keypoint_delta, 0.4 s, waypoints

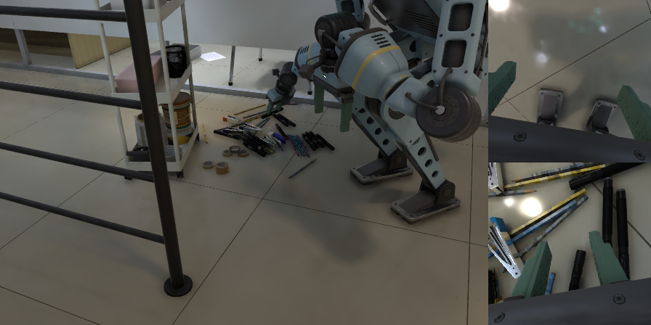R 89 730 1719, -27 86 44, 81 -4 59, 42. L 190 449 996, 0 100 0, -35 0 93, 110. Camera 812, -2 49 87, 100 4 0

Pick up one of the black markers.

R580509487504495518515500500
